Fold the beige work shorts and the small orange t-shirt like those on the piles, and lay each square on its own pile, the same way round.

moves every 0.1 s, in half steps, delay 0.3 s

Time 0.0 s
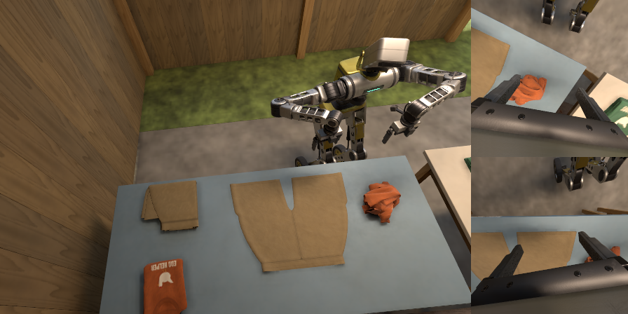C559 R590803442500600500595500530110e534771481 L671788439500600500595500530110e729741482

hold
B500500498
B500500494
B500500488
B500500482
B500500476
R498500501 B500500470
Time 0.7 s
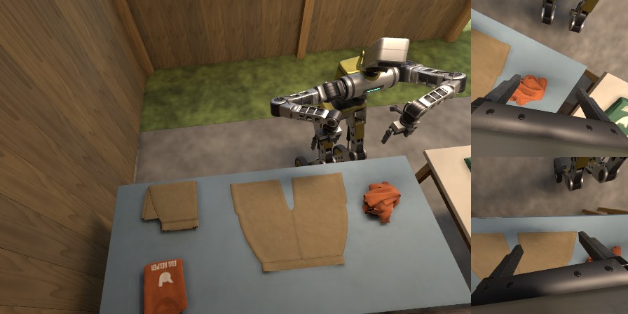C559 R589803443500600500596500529110e534771482 L670788439500600500596500529110e729741481

B500500464
L497500499 B500500458
B500500453
B500500449
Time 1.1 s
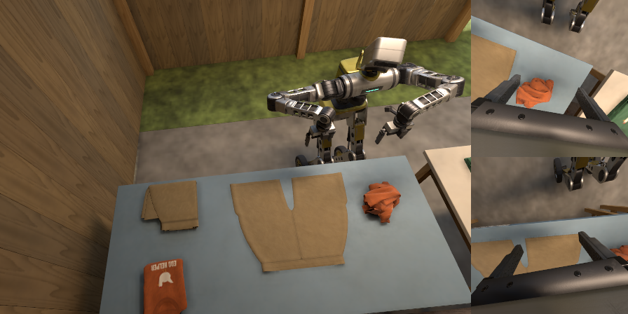C559 R582803449500600500598500521110e530771491 L662788438500600500598500521110e724741476

B500500444
B500500439
R498500501 B500500435
B500500432
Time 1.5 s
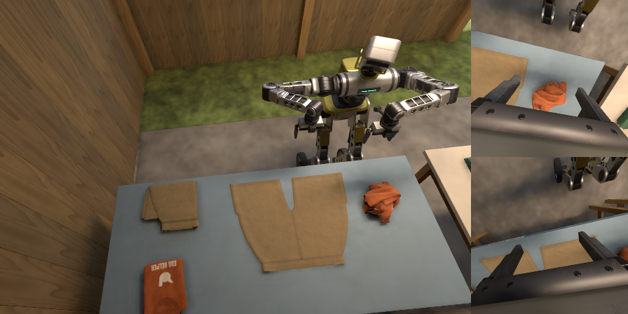C559 R569803460500600500600500506110e525771509 L646788438500600500600500506110e714741466

B500500429
B500500426
B500500423
B500500420
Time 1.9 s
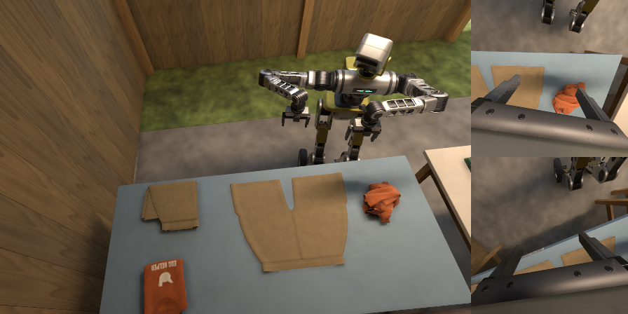C559 R556803476500600500599500488110e521771535 L629788440500600500599500488110e699741455

B500500419
B500500418
B500500417
B500500416
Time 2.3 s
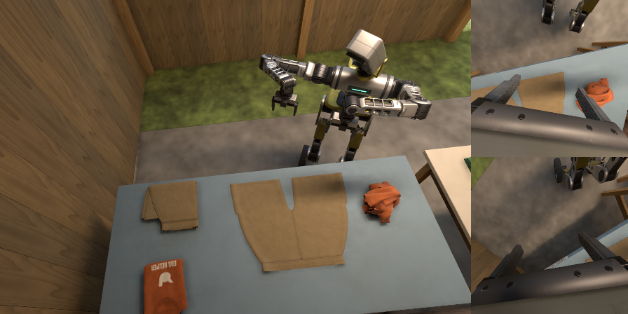C559 R543803504500600500592500462110e524771566 L603788450500600500593500462110e678741446

B500500416
B500500417
B500500418
B500500420
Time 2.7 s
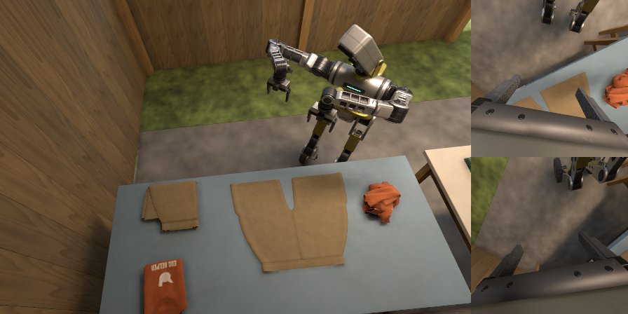C559 R538803530500600500582500442110e535771598 L584788463500600500582500442110e653741443

B500500422
B500500424
B500500426
B500500429
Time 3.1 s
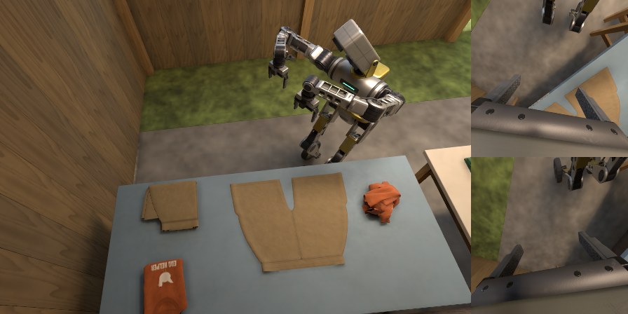C559 R539803559500600500564500423110e554771625 L568788483500600500565500424110e629741446

B500500432
B500500436
B500500441
B500500446
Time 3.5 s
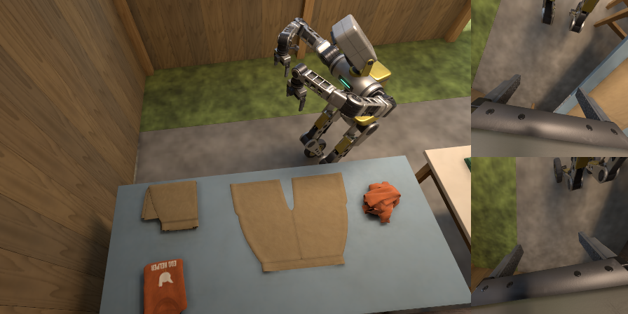C559 R548803587500600500543500410110e576771646 L556788506500600500543500410110e608741453

B500500450
B500500455
B500500460
R499500498 B500500465
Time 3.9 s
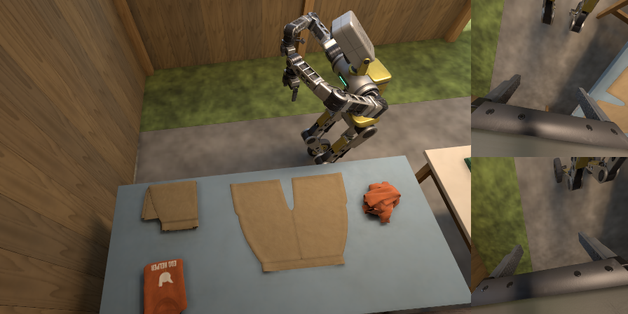C559 R558803605500600500526500403110e598771658 L552788524500600500526500403110e593741463

B500500471
B500500477
L501500497 B500500484
R499500498 B500500490
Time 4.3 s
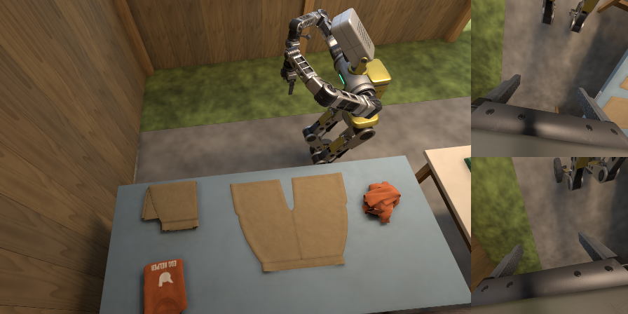C559 R567803615500600500514500401110e613771664 L551788536500600500514500401110e584741471

B500500495
B504500503
B514500515
B525501527
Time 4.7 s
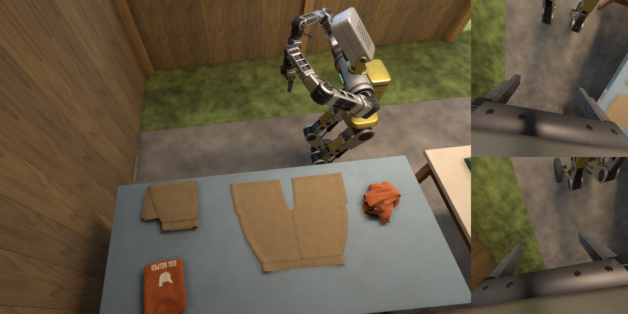C559 R570803619500600500510500400110e620771666 L551788540500600500510500400110e581741475

B536501538
R496500498 L498502497 B545502548
B553503557
B558503563
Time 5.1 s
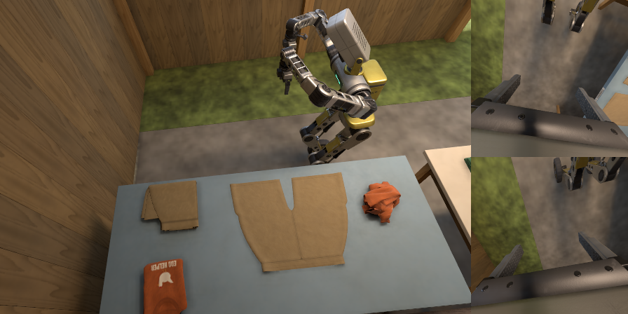C559 R558803613500600500515500401110e609771663 L544788533500600500516500401110e578741471

B562504567
B565504570
R501500497 B565504570
B562504568
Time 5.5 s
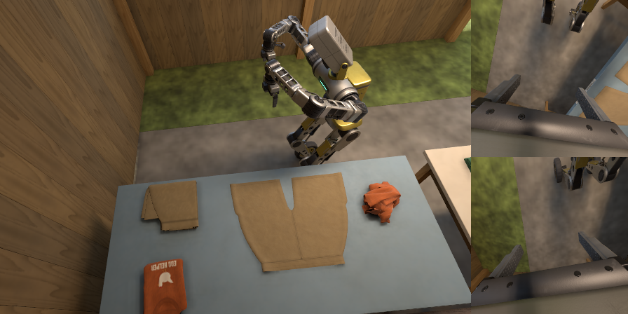C559 R522803590500600500533500406110e566770650 L523788509500600500533500406110e568741455

B558504563
B553503557
B545502549
B536502540
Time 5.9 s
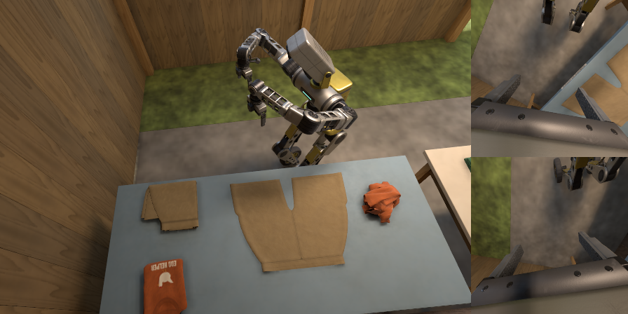C559 R490803560500600500550500413110e516770623 L505788481500600500550500414110e560741433

R502498503 B526501529
B515500517
R501500504 L501498504
L501498504 B501500500
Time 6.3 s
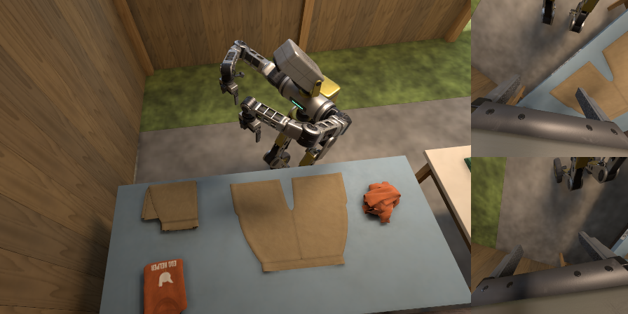C559 R469803531500600500563500422110e484770598 L496788455500600500563500422110e557741417

B501500500
B503500503
B504500504
B505500505
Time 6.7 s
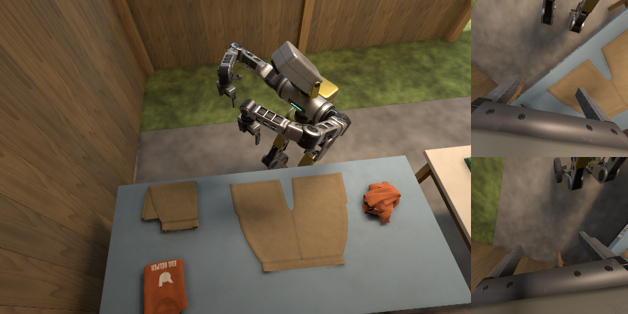C559 R465803525500600500565500424110e479771592 L495788450500600500565500424110e557741414

B505500505
B506500506
B507500507
B507500508
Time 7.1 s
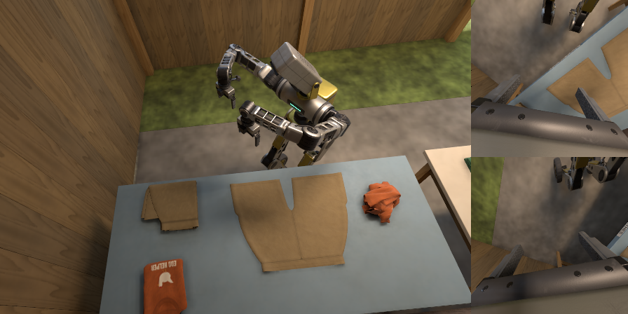C559 R464803523500600500566500425110e477771590 L494788448500600500566500425110e556741412

B508500509
B509500509
R500500500 B509500510
B509500510
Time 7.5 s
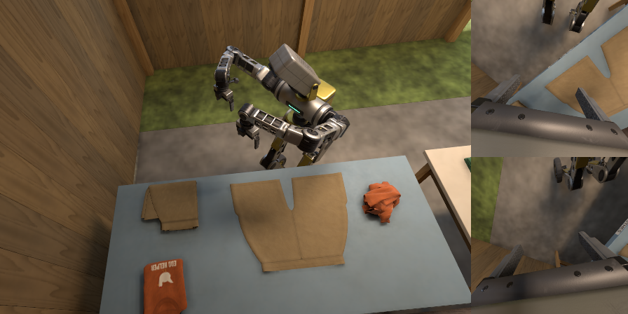C559 R461803518500600500568500427110e473771586 L493788444500600500568500427110e556741410

B510500511
B510500511
B510500511
B511500511
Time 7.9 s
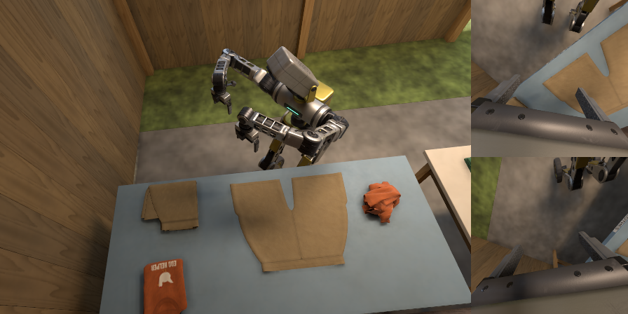C559 R458803512500600500570500429110e468771581 L492788439500600500570500429110e556741407

B511500512
B510500512
B510500511
B510500510
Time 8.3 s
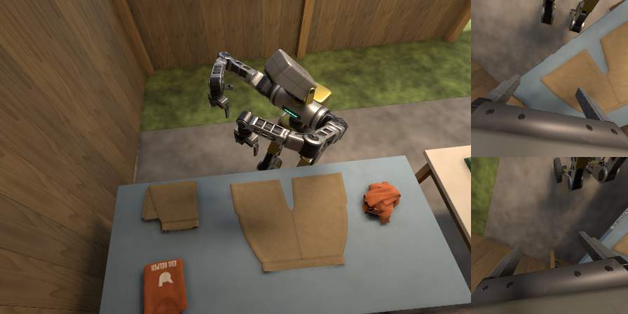C559 R455803506500600500572500431110e462771574 L491788434500600500572500431110e556741403

B510500511
B510500511
B509501510
B509501509
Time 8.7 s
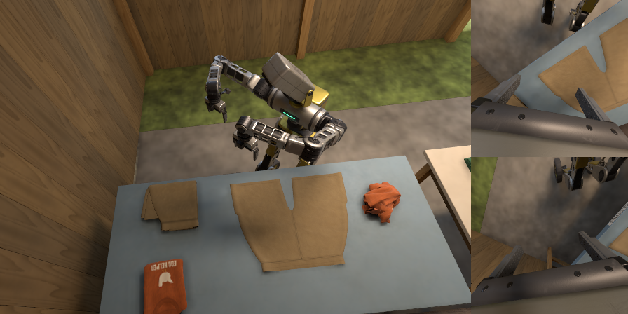C559 R451803497500600500575500434110e456771567 L490788427500600500575500434110e556741399

B508500509
B508500508
B507500507
B506500506
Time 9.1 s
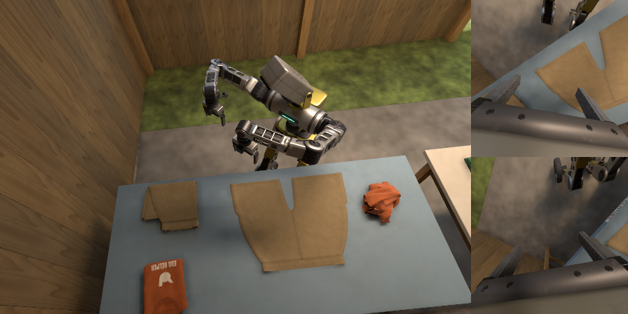C559 R448803491500600500577500436110e451771560 L490788421500600500577500436110e557741396

B505500506
B504500505
B504500504
B503500503
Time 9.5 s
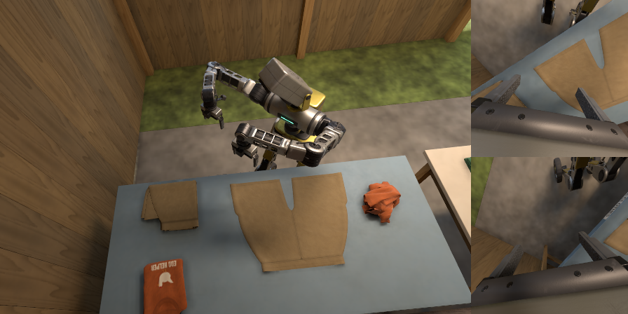C559 R446803486500600500578500438110e448771555 L489788417500600500578500438110e557741393

hold
hold
hold
hold
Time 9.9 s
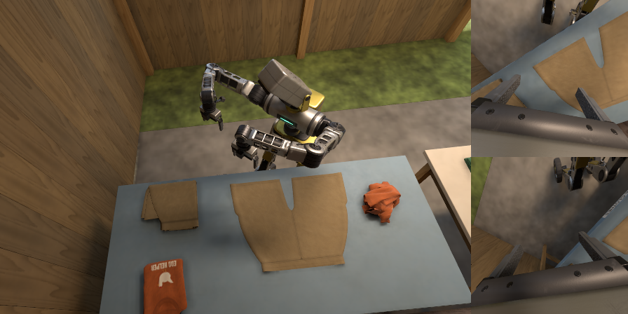C559 R445803483500600500579500439110e446771552 L489788415500600500579500439110e557741392

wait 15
R498500497
R489496476497500502500
R478490452492500505500e490470473
R470488433489500509500e485466462
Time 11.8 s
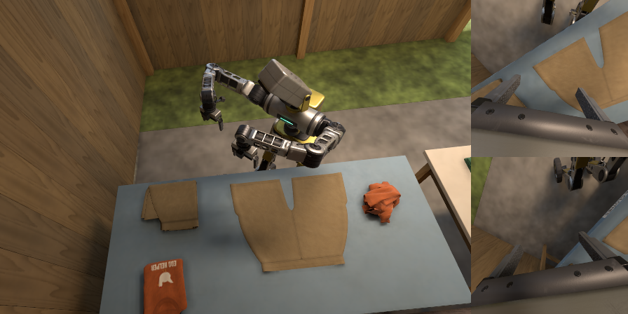C559 R446803483500600500579500439110e446771552 L489788415500600500579500439110e557741392

R466488422488500510500e486458457
R460484414486500512500
R458482408483500511500
R455480403483500511500
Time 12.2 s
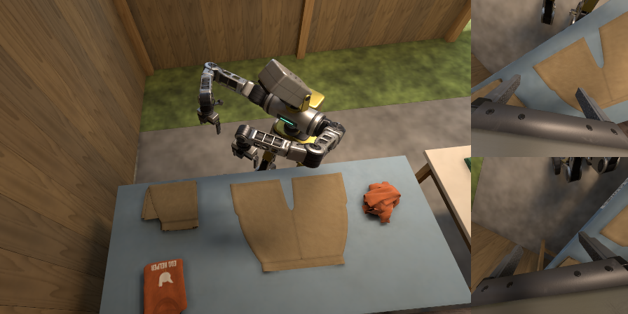C559 R441801474496600495579500439110e444765546 L489788415500600500579500439110e557741392

R453480399483502514500
R454480401483502514500e498464435
R456480404484500513500e500468435
R459482412484500513500e501476440
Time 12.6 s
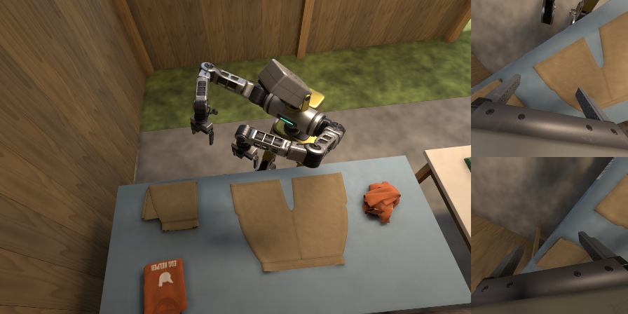C559 R432797454488598484579500439110e441755534 L489788415500600500579500439110e557741392

R461484418485500510500
R467484431487500509500
R473488444489500509500
R484492468
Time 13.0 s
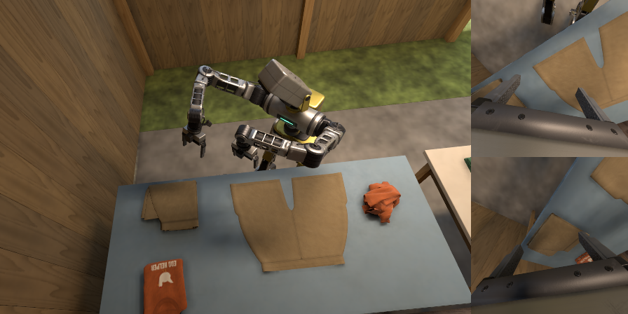C559 R422793433479594474579500438110e440749519 L489788415500600500579500439110e557741392

hold
hold
hold
hold
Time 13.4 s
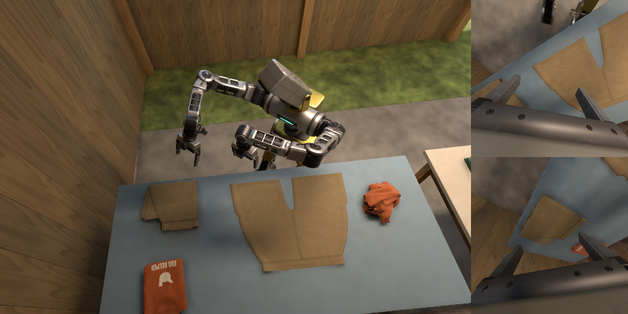C559 R416791421474591467579500438110e440747510 L489788415500600500579500439110e557741392

B501500503
B502500507
B503500511
B503500513
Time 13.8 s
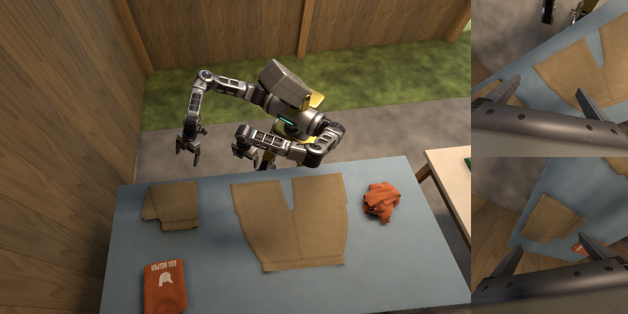C559 R416791421474591467579500438110e440747511 L489788415500600500579500439110e557741392

B504500513
B503500511
B502500507
hold
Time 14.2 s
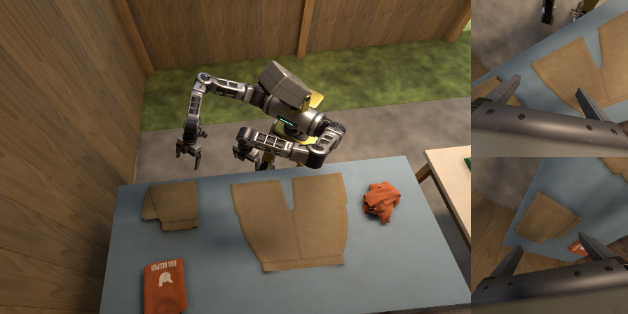C559 R418791415475591466581500441110e439747506 L491788412500600500581500442110e559741391

hold
hold
hold
hold
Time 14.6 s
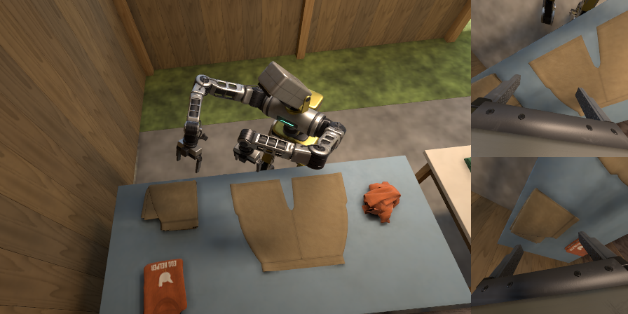C559 R419791412476591466582500443110e438747502 L492788410500600500582500443110e561741390

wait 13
B500500505
B500500517
B500500532
R502500496 B500500546
L503500498 B500500557
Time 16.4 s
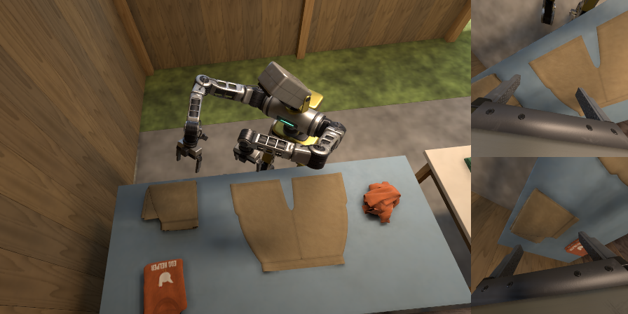C559 R419791412476591465582500443110e438747502 L492788410500600500583500444110e561741390

B500500565
R502500499 B500500569
B500500569
B500500566
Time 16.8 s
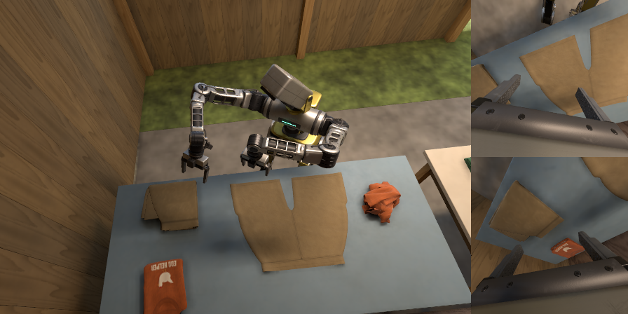C559 R430791393481591463589500454110e437747486 L503788402500600500589500455110e574741391

B500500560
B500500550
R498500501 B500500537
B500500523
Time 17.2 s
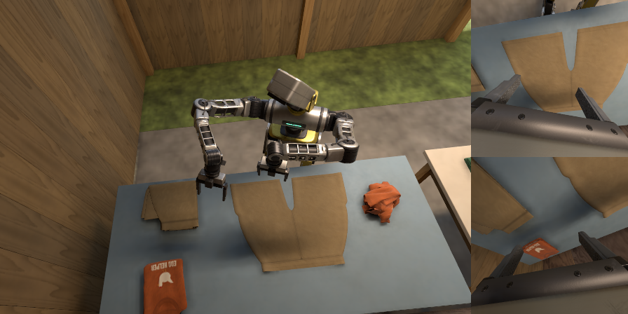C559 R450791371488591460596500472110e440747460 L520788393500600500596500472110e594741397

R497500502 L497500499
R497500502 L496500501 B501500501
B503500499
R500500500 B505500500
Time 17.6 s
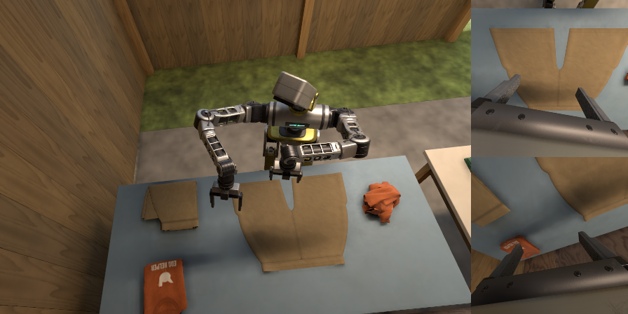C559 R468791356494591458599500486110e444747446 L534788388500600500599500487110e605741402

B507500500
B508500500
B509500500
B510500500
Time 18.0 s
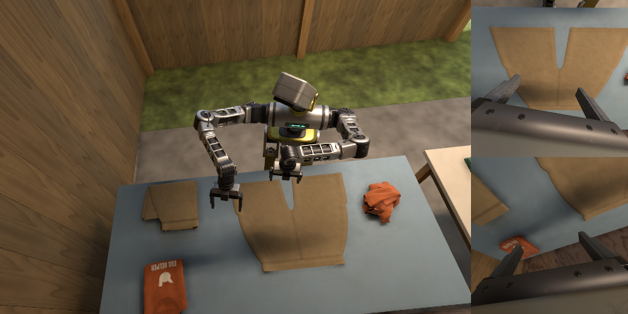C559 R467791356494591458599500486110e444747445 L534788388500600500599500487110e604741401

B510500500
B509500500
B508500500
B507500500
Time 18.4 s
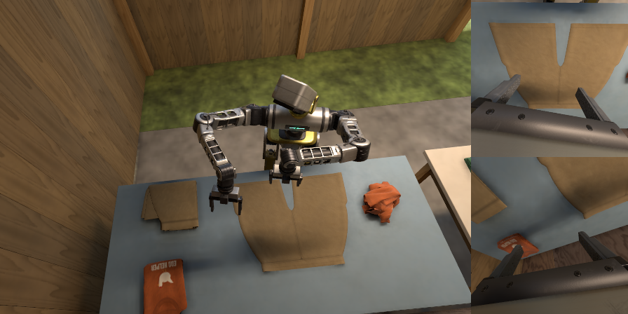C559 R467791352494591458599500486110e443747441 L533788384500600500599500487110e603741397

B505500500
B504500500
hold
hold
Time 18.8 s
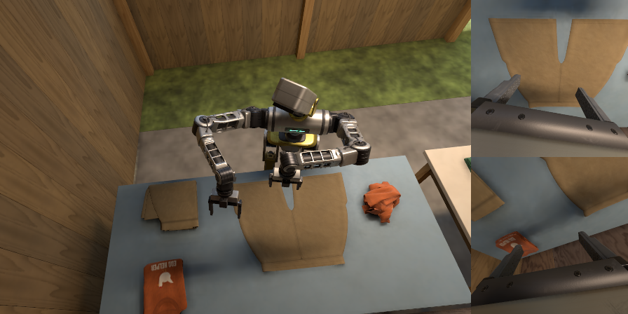C559 R466791348494591458599500486110e443747437 L533788379500600500599500487110e603741393

hold
hold
hold
hold
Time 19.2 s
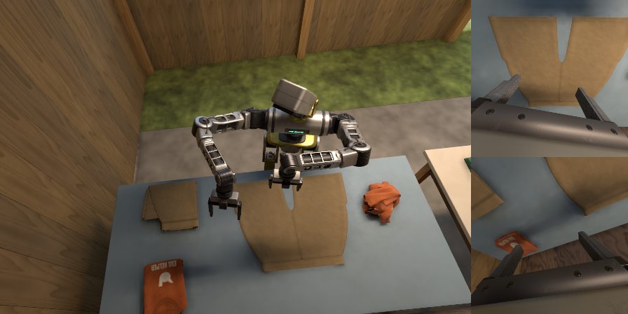C559 R466791347494591458599500486110e443747436 L532788378500600500599500487110e603741392

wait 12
R509504506502502499460 L507502496500494500460
R519510514505506497460 L513504491500486500460
R525512517506506498460 L517506486501482502460
R527512518506506498467 L517506486501480502464
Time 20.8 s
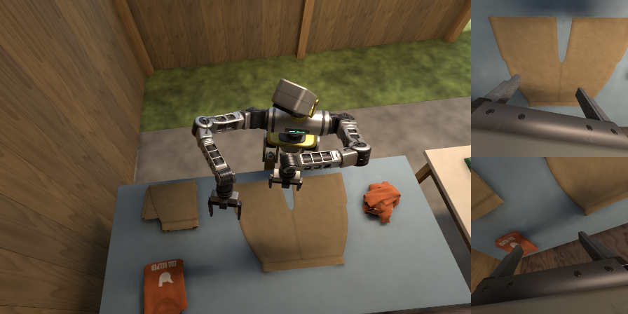C559 R466791347494591458599500486110e443747436 L532788378500600500599500487110e603741392

R527512518507508496500 L520508487501480502500
R529514519507508496500 L520508487501480502500
R532516520507508496500 L521508484503478501500
R533516521508508495500 L521508484502476499500
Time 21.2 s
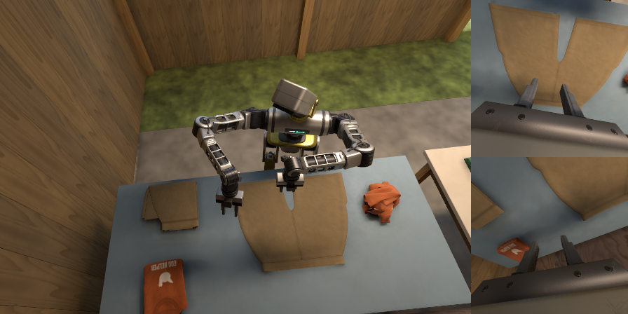C559 R471793350494592462598499481044e443747436 L536789376499600500600501499044e606742391

R534516523508508495500 L522508483500476500500
R534516523509510496500 L522510483501474502500
R537518524509510496500 L524510482501472502500
R538518525508510495500 L524510482501472502500
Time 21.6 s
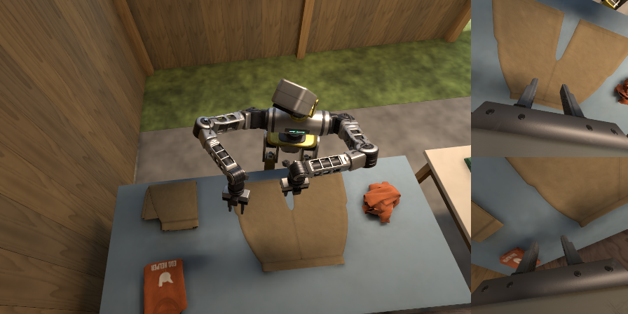C559 R478796355495594468597497475045e444746435 L540791373499600502599501516044e610743391

R539518527510510493500e512490492 L524512482501472502500
R541518526510512493500 L526512481501472502500
R544518526511512495500 L527512480501470502500
R545520528511510495500 L526514481501470502500e519498504
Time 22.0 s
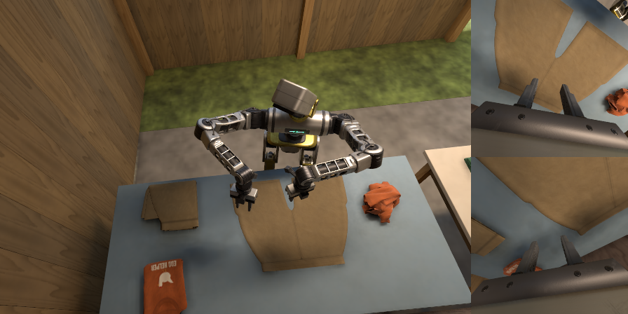C559 R487801361496597475594495466045e446746432 L546794368497600502592502539044e615744390

R545520528510510493500 L526514481503468501500
R545518528510512493500 L526512481503468501500
R548518529510512493500 L526514478501468502500
R549520528510512493500 L526516478501466502500
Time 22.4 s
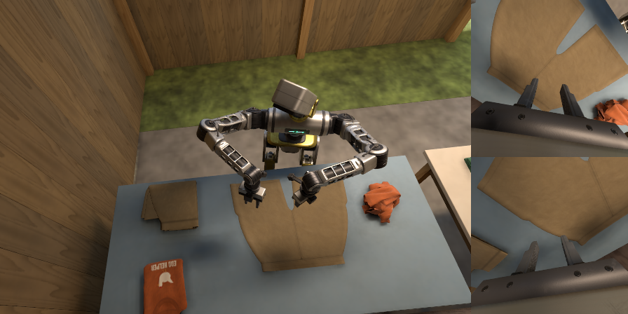C559 R497805367499599484591494458045e450744429 L552797364495600502581503559044e620744391

R549522530513512494500 L526518478501466502500
R549522530513512494500 L526518478501466502500
R550520529512514492500e524496482 L526516481501466502500
R552520528512514492500 L526516481501464502500
